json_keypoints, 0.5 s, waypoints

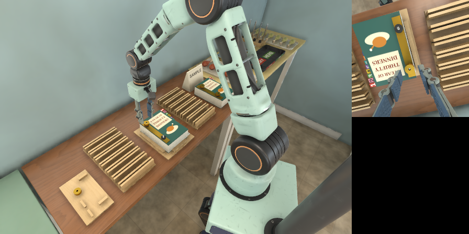R 463 -184 126, 0 -1 -100, 36 93 -1, 41. Base. Camera 122 378 744, 24 -68 -69, -93 -36 2
{"arm": {"points": [462.6, -183.2, 246.2, 452.1, -212.6, 126.4, 474.2, -155.8, 126.0]}, "base": [0.0, 0.0, 0.000]}

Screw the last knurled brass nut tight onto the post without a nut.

{"arm": {"points": [476.4, -135.7, 266.2, 475.7, -166.6, 146.4, 478.1, -105.7, 146.1]}, "base": [0.0, -0.1, 0.000]}
